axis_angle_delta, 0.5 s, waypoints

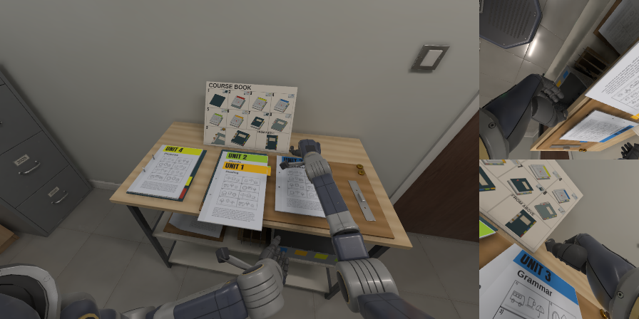R 791 -128 58, 57 -5 -82, 82 11 57, 0, tips 57 71 98, 21 68 125, 4 67 125, -13 65 122, -27 68 109. L 388 -41 28, 91 -31 -27, 25 -9 96, 26, tips 15 -26 124, 21 -67 126, 4 -67 125, -13 -68 122, -28 -70 110. Base. Camera 116 15 594, 73 14 -66, 19 -98 0

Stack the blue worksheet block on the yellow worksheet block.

right position: 0.9 -0.3 -2.2; rotation: 0.82 -0.01 -0.57 4.2; thumb: 0.7 -0.1 -0.3; middle: 0.0 0.0 0.0; ring: 0.0 0.0 0.0; little: 0.2 0.0 0.0
left position: 0.1 -1.0 0.0; rotation: -0.85 -0.04 -0.53 0.2; gripper: 2.6; thumb: 0.0 0.0 0.0; index: 0.0 -0.1 0.0; middle: 0.0 -0.1 0.0; ring: 0.0 0.0 0.0; little: 0.0 0.0 0.0
